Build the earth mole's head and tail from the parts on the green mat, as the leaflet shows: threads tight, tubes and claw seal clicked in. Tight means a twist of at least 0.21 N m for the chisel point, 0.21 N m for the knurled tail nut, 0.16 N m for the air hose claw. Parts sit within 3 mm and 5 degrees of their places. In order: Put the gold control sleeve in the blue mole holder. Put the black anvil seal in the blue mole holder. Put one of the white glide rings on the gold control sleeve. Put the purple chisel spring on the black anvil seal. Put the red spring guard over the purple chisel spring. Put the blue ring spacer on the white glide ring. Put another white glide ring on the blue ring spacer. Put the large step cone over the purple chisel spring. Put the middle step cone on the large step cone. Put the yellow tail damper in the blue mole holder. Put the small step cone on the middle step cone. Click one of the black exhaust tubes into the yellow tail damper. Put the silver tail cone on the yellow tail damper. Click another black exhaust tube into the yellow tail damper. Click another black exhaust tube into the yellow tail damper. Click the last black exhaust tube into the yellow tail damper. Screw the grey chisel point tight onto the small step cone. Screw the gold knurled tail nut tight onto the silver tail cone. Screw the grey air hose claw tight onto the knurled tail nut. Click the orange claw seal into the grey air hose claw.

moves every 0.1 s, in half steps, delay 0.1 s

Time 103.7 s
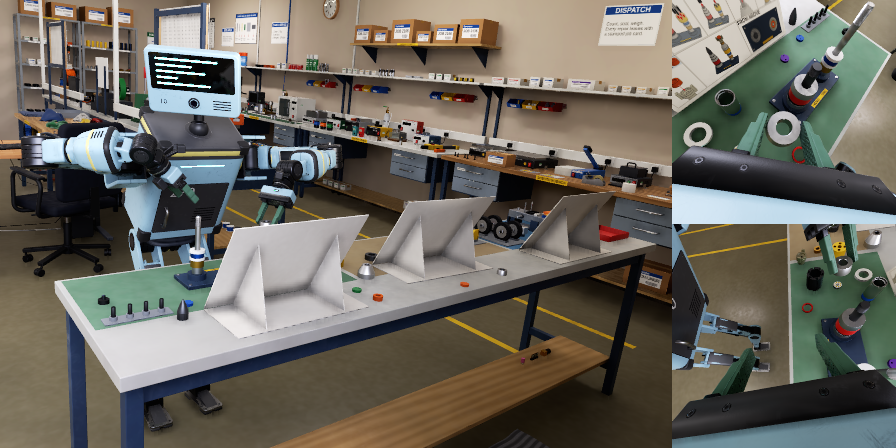C515 R391601674546573551574500433084e289570650 L450618679474573437407500537046e499573784

L438472447
L452480460
L474488478
L491494491
hold
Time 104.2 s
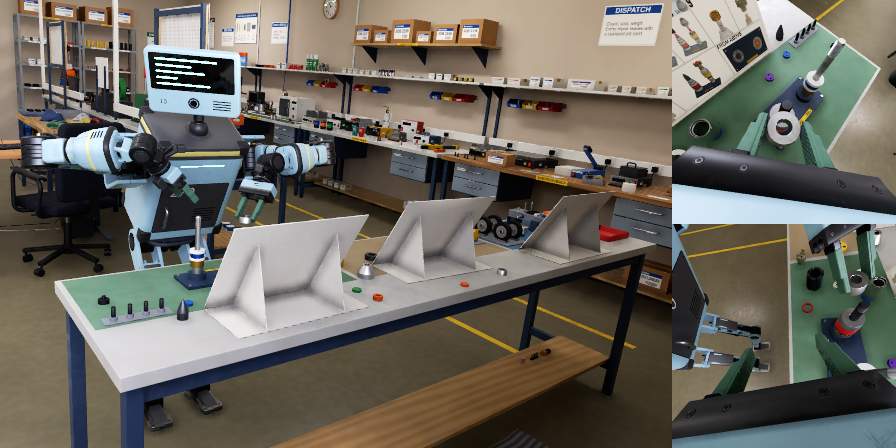C515 R390601674546573551574500433084e289570650 L437612667474573437407500537046e492568768

hold
L490502478
L479504459
L477510455
L484514463
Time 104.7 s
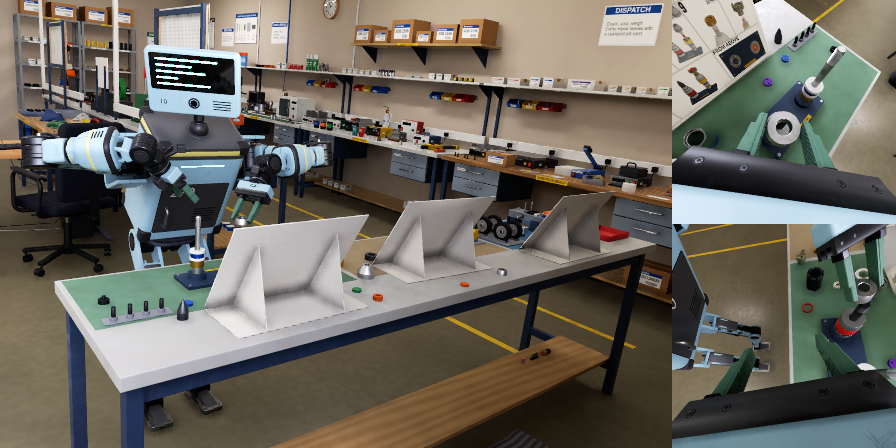C515 R390601674546573551574500433084e289570649 L434614660474573437407500537046e488569761

L492522482
L499530494e497506490
L500548500e500518496
L500558500e503530496
L501552502e499524494
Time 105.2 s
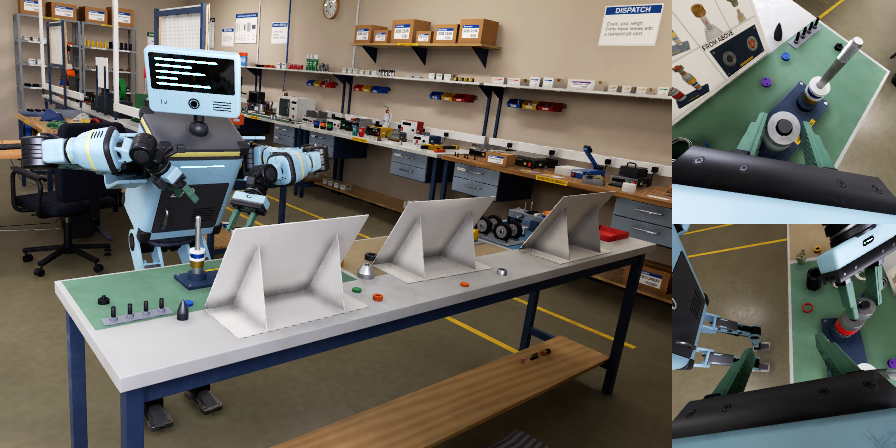C515 R390600674546573551574500433084e289570650 L433624658474573437407500537046e487574757

L501538502502500499500e501518497
L500516500e498506497
L501508502e499502498
Le500500500
hold
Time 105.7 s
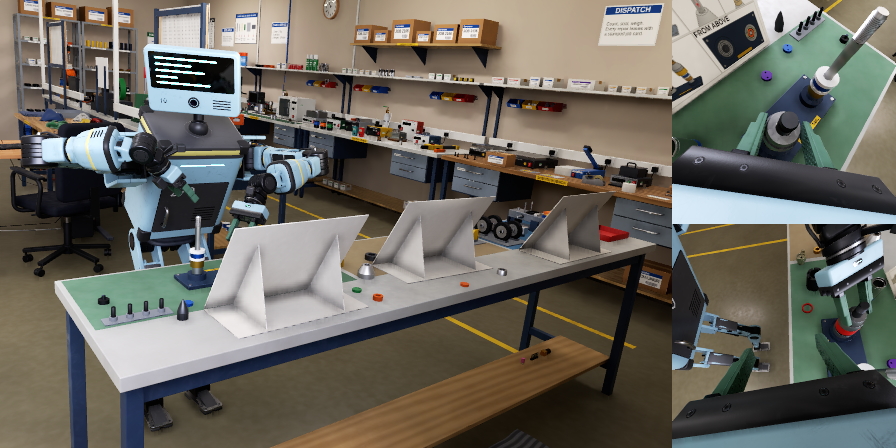C515 R390601675546573551574500433084e289570650 L433629658474573437407500537046e486576757

hold
L500506500502500499516
hold
hold
hold
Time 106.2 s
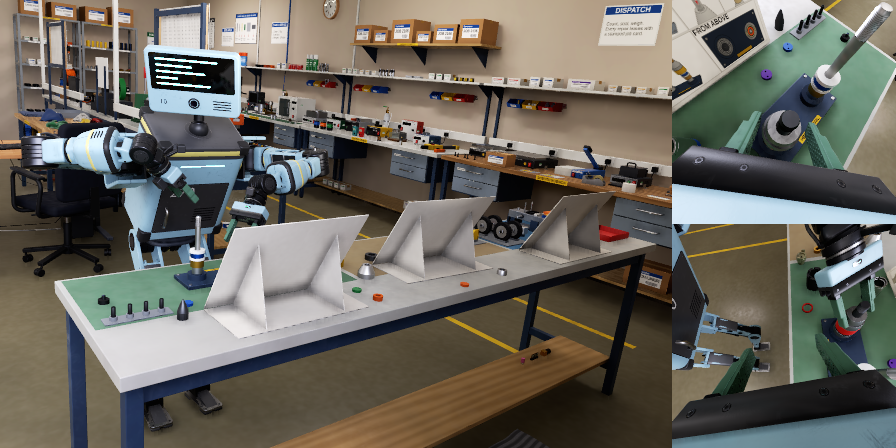C515 R391601674546573551574500433084e289571650 L433629658474573437407500537062e486576757

L502496503
L506482515
L513464527
L520448539500502500500
L526440550500504500486
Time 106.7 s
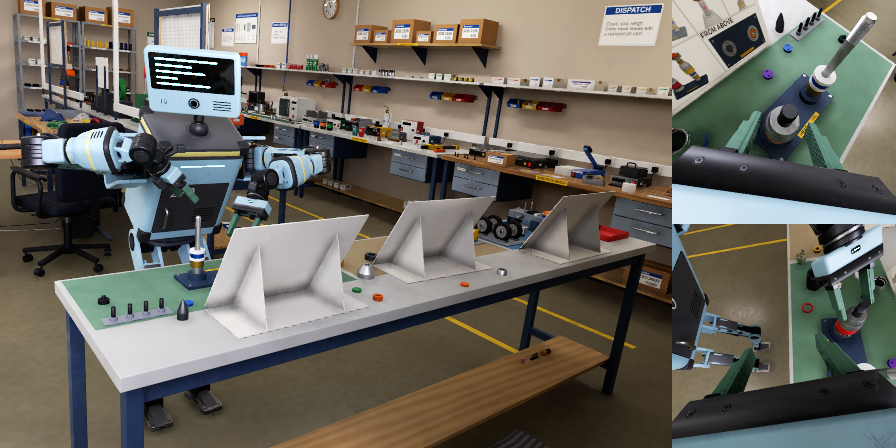C515 R391601674546573551574500433084e289571649 L435624662475573437407500537062e488574760

L533434555501508502500
L541430557501514502500
L544430558500516500500e524484567
L544428558500518500500e521482571
L544428558501518502500
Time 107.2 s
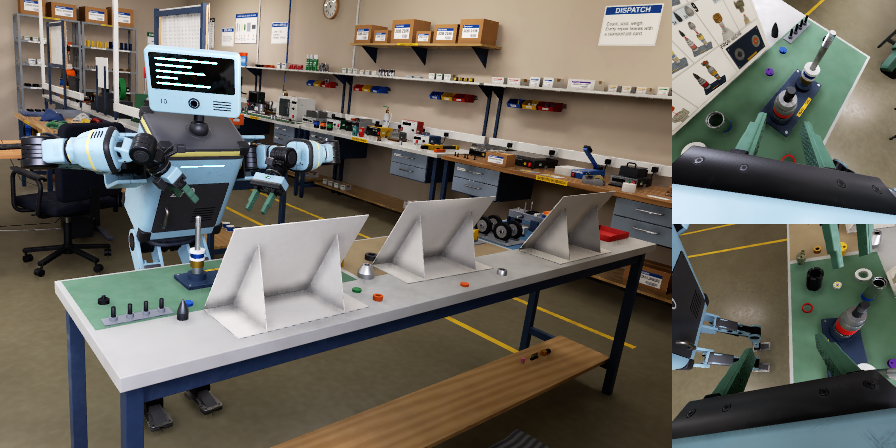C515 R391601674546573551574500433084e289570650 L446604679467573440412500548048e497567781

L544430558501518502500
L546430557500516500500
L546428557500516500500
L544428558500518500500
L545432555501518502500
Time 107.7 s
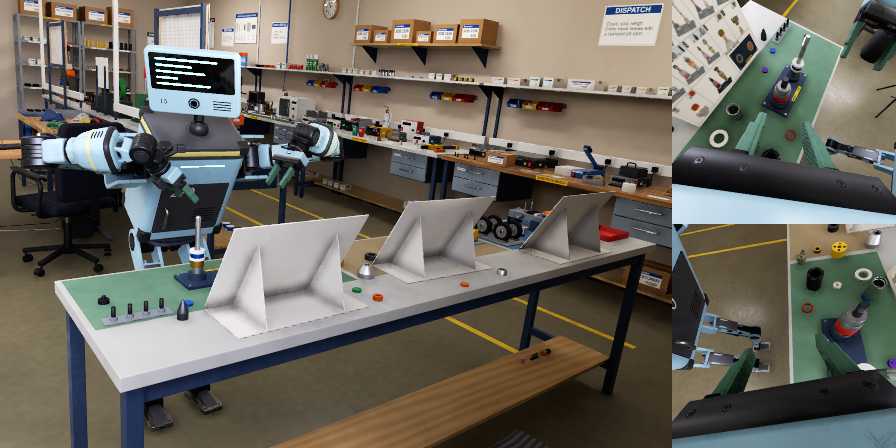C515 R391601674546573551574500433084e289571650 L457586693459573445420500560048e499566793

L536446544501514502500
L525462532500508500500e499490519
L512480516500504500500e498488508
hold
hold
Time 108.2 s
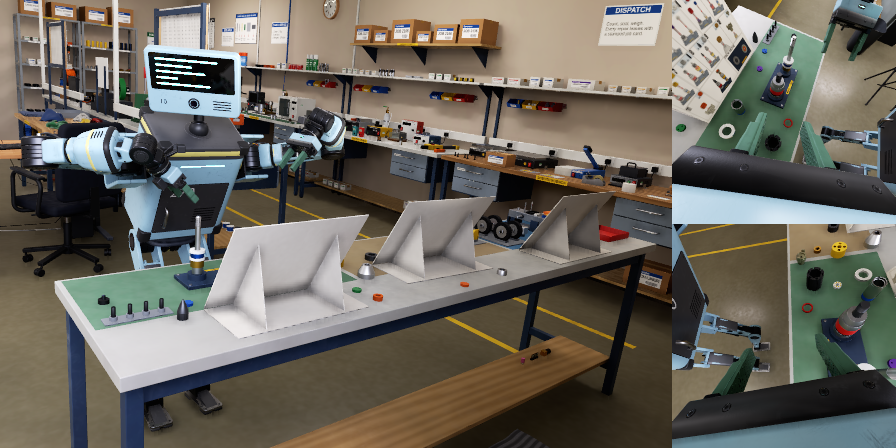C515 R390601674546573551574500433084e289571649 L464576702454573449425500567048e500564800

hold
hold
B501501500
B502504500
B503507500
B505509500
